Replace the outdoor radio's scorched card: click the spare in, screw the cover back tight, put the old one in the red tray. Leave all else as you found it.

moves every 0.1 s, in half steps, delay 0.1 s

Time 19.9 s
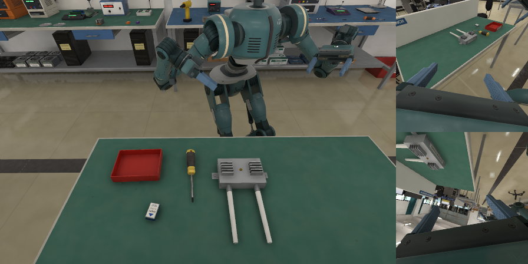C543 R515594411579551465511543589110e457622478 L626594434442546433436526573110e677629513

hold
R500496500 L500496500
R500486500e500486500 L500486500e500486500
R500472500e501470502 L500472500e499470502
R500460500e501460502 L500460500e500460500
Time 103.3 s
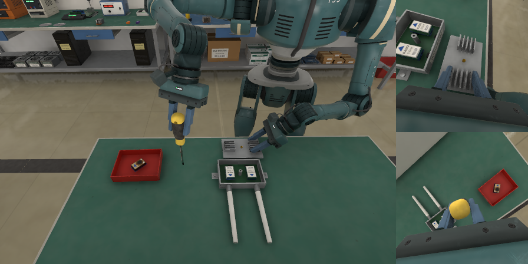C543 R484588347483594469411500546033e470530435 L548642381430571502502500600046e655616411

L500498500500500500490
L500494500500500500490
L500488500
L499476498
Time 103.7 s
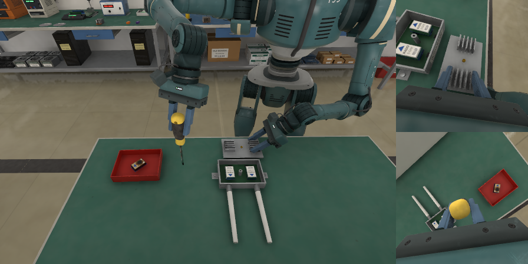C543 R484588347483594469411500546033e470530435 L548642381430572502502500600045e654616411

L500468500
L500468500
L500474500
hold
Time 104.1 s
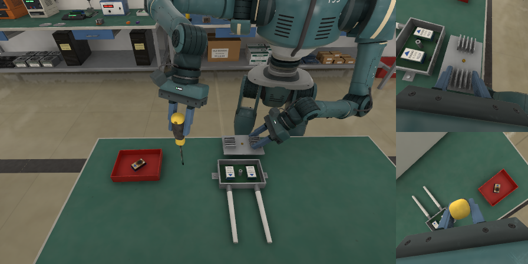C543 R484588347483594469411500546033e470530435 L548636381430572502502500600045e654616409

L500494500499500502500
hold
L500500500501500502500
hold
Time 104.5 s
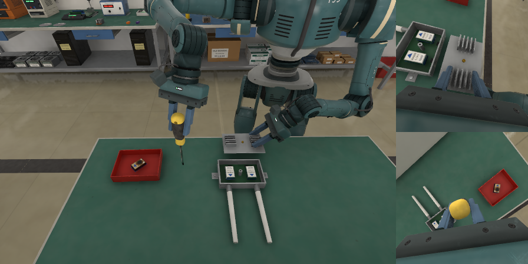C543 R484588347483594469411500546033e470530435 L548635381430571501502500600045e654616409

L500498500
hold
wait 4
L496488485
L491478465
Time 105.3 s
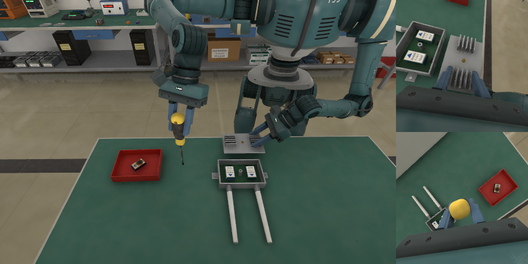C543 R484588347483594469411500546033e470530435 L548635381430571502502500600045e653615408

L485476436
L480482412e464478452
L479490398e459474449
L478500402e460472453
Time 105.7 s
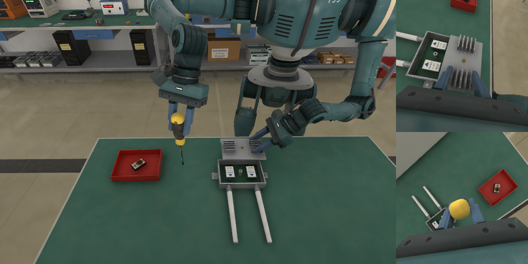C543 R484588347483594469411500546033e470530435 L544630365430571502502499600045e646611398

L483508424
L489510453
L496508478
hold
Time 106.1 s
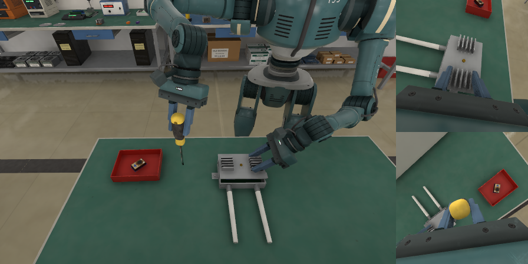C543 R484588347483594469411500546033e470530435 L541632351430571502502500600045e641607392

hold
hold
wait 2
L502500499
L504502499
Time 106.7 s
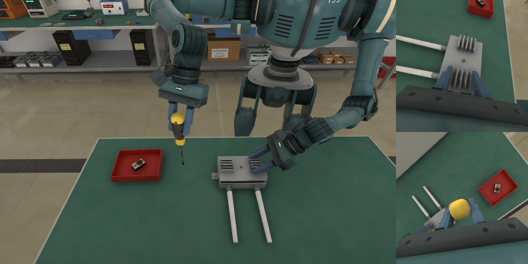C543 R484588347483594469411500546033e470530435 L541633350430571501502500600045e641607392

L504504499
L500504500
hold
hold
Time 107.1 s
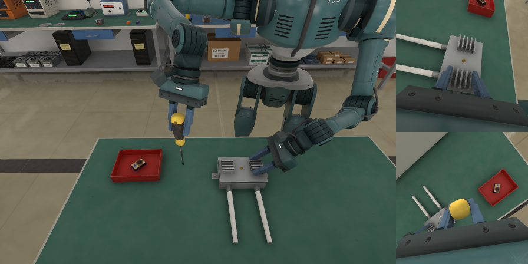C543 R484588347483594469411500546033e470530435 L542634350430571501502500600045e641607392

hold
L502500499
L502504499
L501506502
L499506502
L501506502
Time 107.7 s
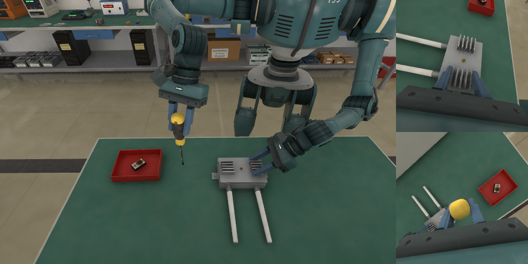C543 R484588347483594469411500546033e470530435 L542635350430571501502500600045e642607393

L501506502
hold
hold
L500502500500500500525
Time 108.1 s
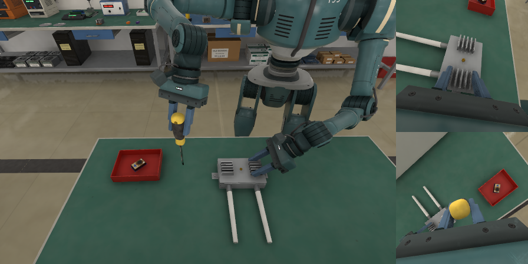C543 R484588347483594469411500546033e470530435 L542636350429571501502500600045e642607393

hold
hold
hold
hold
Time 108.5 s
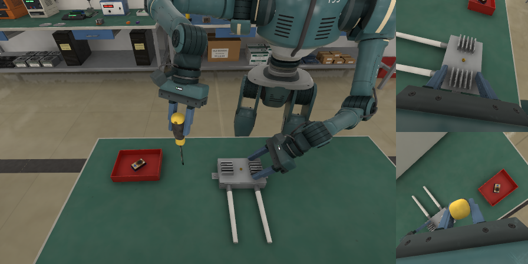C543 R484588347483594469411500546033e470530435 L542636350429571501502500600070e642607393

hold
R502500499
R515500502500496500500 L500492500
R534500503500490500500 L502480499
R563500504500482500500 L513464501
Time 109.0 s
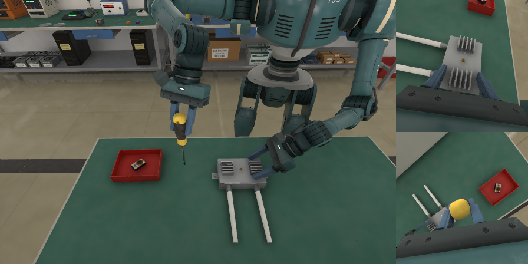C543 R487588347485593468410500543033e470530434 L542634350429571501502500600070e642607392

R588500503498474501500 L529454500499498502500
R603500505498470501500 L556460499499496504500
R612500507500466500500 L581472501500494506500e572514520
R612502507500466500500 L598482502500494508500e586514533
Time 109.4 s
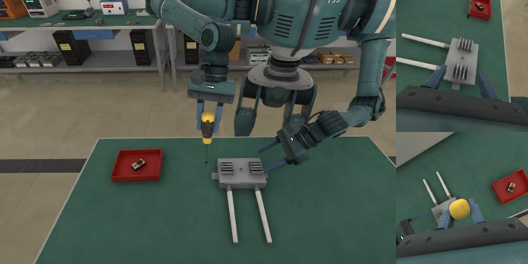C543 R509589348491593465402499522033e473529429 L553626351427569499499500600070e652608394

R610502507499468498500 L604490503501494510500e593510537
R597506507499472498500 L602494501501494510500e592504539
R580514505500476500500 L598494502500494508500e585498539
R551520503500484500500 L575494500500496506500
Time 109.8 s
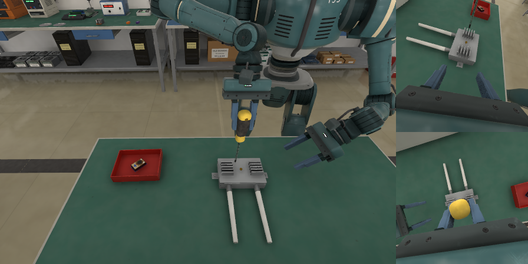C543 R530590349499593463400499501033e478529421 L576623351423563495494500600070e672609402

R525526501499492498500 L548496501
R508522500 L521498501501500502500
R502516499 L506500500
R500508500
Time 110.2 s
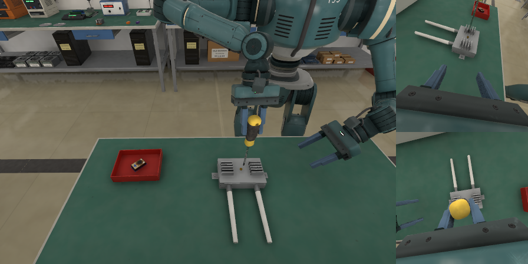C543 R533595349501593463400500497033e479531419 L582623351422562494493500600070e678608405

Re502492499
hold
hold
hold
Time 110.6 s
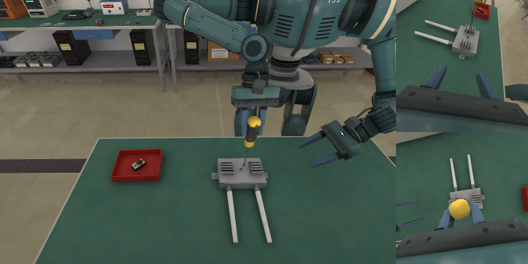C543 R533595349501593463400500497033e479530419 L582623351422562495493500600070e678608405

hold
R496504507496500501500
R493508514494500502500
R497512511
R499514502
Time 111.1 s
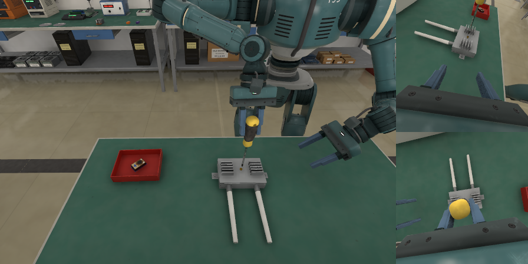C543 R533597351501592461400499497033e478531421 L582623351422562495493500600070e678608405

R500512500
R500506500
R500506500 L500500500
R500508500
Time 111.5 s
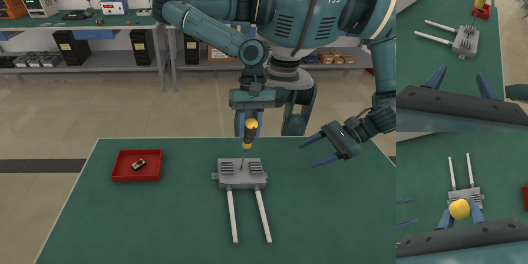C543 R533599351500592461400499497033e478532420 L582623351422562495493500600070e678608405

R500510500
R500508500498504501500
R502506499500528500500
R499506498500558500500
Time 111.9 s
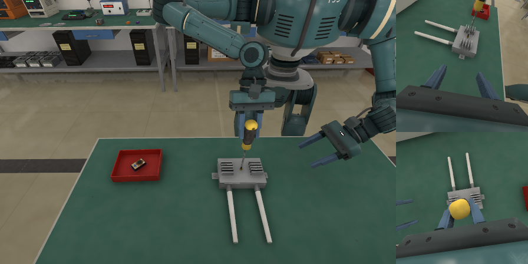C543 R533600351497592461400499506033e479532419 L582623351422562494493500600070e678608405

R499506496500586500500
R499506496500606500500
R497506497498616501500e566500439
R497506497498616501500
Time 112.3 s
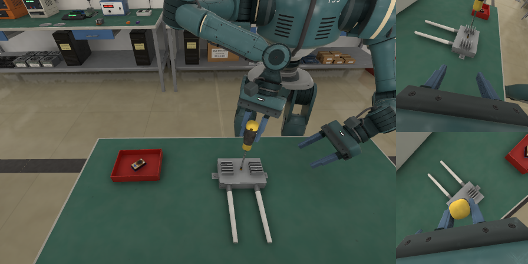C543 R533600350471592474430498571033e490532407 L582623351422562494493500600070e678608405

R495506497498618501500
R495504497498616501500
R495504497496616501500
R496504499497616503500
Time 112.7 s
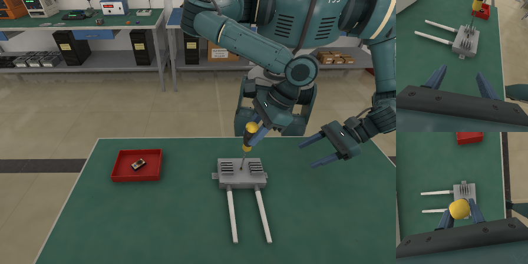C543 R532600350462592507511497599033e502535399 L582623351422562495493500600070e678608405

R496504499497616503500
R496504499497616503500
R496504499497614503500
R496504501497616503500
